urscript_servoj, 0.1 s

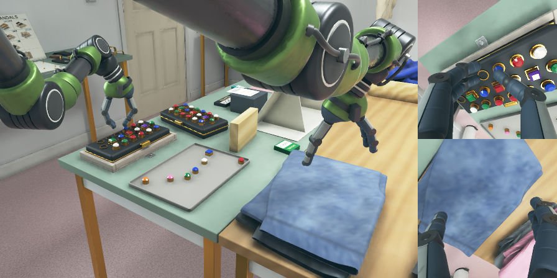R joints -13 58 32 25 -111 38, 722 -21 160, 18 6 -98, 91 -39 15, 126, tips 0 -75 146, 12 74 147, -12 74 147. L joints 50 23 81 31 -88 118, 464 609 82, -10 3 -99, 96 -26 -10, 20, tips 0 19 145, 12 -18 147, -12 -19 146. Torso joints 615. Camera 108 -409 503, 52 74 -42, 82 -57 -1
servoj([-0.2334, 1.0141, 0.5513, 0.4300, -1.9336, 0.6628]) # right
rq_move(0) # right
set_thumb([0.000, -0.075, 0.146]) # right
set_index([0.012, 0.074, 0.147]) # right
set_middle([-0.012, 0.074, 0.147]) # right
servoj([0.8723, 0.3981, 1.4186, 0.5359, -1.5429, 2.0631]) # left
rq_move(215) # left
set_thumb([0.000, 0.019, 0.145]) # left
set_index([0.012, -0.018, 0.147]) # left
set_middle([-0.012, -0.019, 0.146]) # left
set_torso([0.615])

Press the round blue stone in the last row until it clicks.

servoj([-0.2352, 1.0227, 0.5338, 0.4283, -1.9255, 0.6609]) # right
servoj([0.8730, 0.3894, 1.3848, 0.5350, -1.5096, 2.0423]) # left
rq_move(213) # left
set_thumb([0.000, 0.019, 0.146]) # left
